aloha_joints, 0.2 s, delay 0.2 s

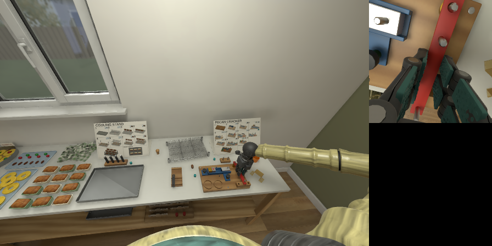R joints 109 89 41 118 75 63 45, 485 -545 76, 0 0 -100, -21 -98 0, 19. Torso joints 821. Base. Camera 132 -27 865, 77 -24 -60, -30 -95 0
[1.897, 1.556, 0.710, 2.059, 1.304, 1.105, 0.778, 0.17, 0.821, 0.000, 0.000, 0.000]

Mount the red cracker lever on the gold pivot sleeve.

[1.884, 1.540, 0.696, 2.048, 1.298, 1.075, 0.783, 0.00, 0.821, 0.000, 0.000, 0.000]
